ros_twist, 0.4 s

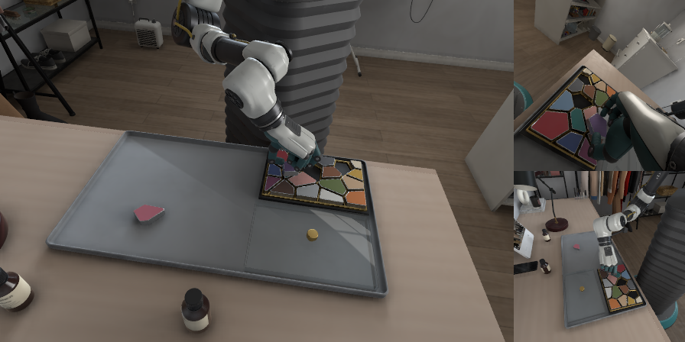R 380 -245 67, 0 -1 -100, 61 79 0, 20, tips 17 22 107, 17 70 108, 6 45 63, -10 43 56, -22 42 51. Base. Camera 765 -589 544, -60 39 -70, 50 86 5

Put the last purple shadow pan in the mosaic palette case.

twist: {linear: {x: -0.001, y: 0.000, z: 0.000}, angular: {x: 0.00, y: 0.00, z: 0.00}}
gripper: {position: 0.005}
thumb: {thumb_x: 0.000, thumb_y: 0.000, thumb_z: 0.000}
index: {index_x: 0.000, index_y: 0.000, index_z: 0.000}
middle: {middle_x: 0.000, middle_y: 0.000, middle_z: 0.000}
ring: {ring_x: 0.000, ring_y: 0.000, ring_z: 0.000}
little: {little_x: 0.000, little_y: 0.000, little_z: 0.000}
cmd_vel: {linear: {x: -0.063, y: -0.079}, angular: {z: 0.558}}
